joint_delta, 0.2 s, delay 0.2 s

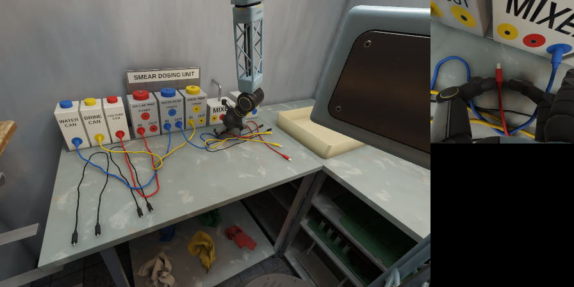R joints 11 80 -14 100 -23 -36 105, 715 -259 810, 53 -10 -84, -5 -99 9, 21, tips 0 -25 159, 30 125 157, 0 20 160, -30 125 157. Torso joints 803. Camera 119 391 1332, 59 -58 -56, -67 -74 7

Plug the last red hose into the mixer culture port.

R512485511488441556515499t500500499i500500500m500500500r500500500
